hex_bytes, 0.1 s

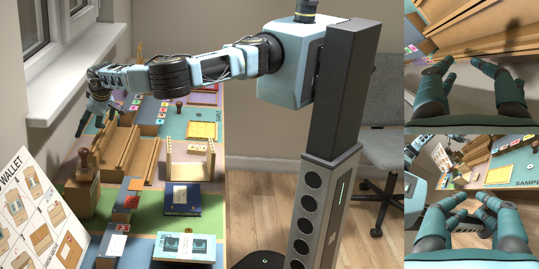R 311 513 1836, -62 45 -64, -28 64 72, 14, tips 18 -15 131, 19 15 131, -19 15 131, -19 -15 131. L -293 630 1401, -16 86 48, -44 37 -82, 29, tips 19 6 130, 19 -39 137, -19 -39 137, -19 87 119. Base. Camera 795, 2 42 90, 100 -6 0

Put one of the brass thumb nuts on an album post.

800800800800800800E0A8008008008008008008008008008008008007F082A7FF7FF7EC7C8BEF800800800800800800800800800800800800800800800
